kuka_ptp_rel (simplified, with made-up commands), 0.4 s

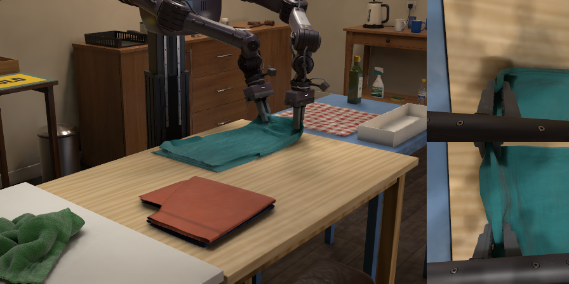R joints 76 -4 -109 78 -59 -34 148, 475 114 54, 41 10 -91, 33 -94 5, 15. L joints 73 19 -90 50 -73 -7 138, 598 159 52, 2 -5 -100, 33 -94 5, 10. Torso joints 777. Base. Camera 2067 -993 582, -83 47 -30, 49 87 -1

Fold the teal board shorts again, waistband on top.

R: PTP_REL {A1 2.68, A2 -1.13, A3 2.34, A4 1.74, A5 -4.55, A6 1.18, A7 3.49}
R: GRIP(9.6)
L: PTP_REL {A1 2.02, A2 3.70, A3 1.84, A4 5.84, A5 -3.49, A6 -0.58, A7 2.12}
L: GRIP(7.3)
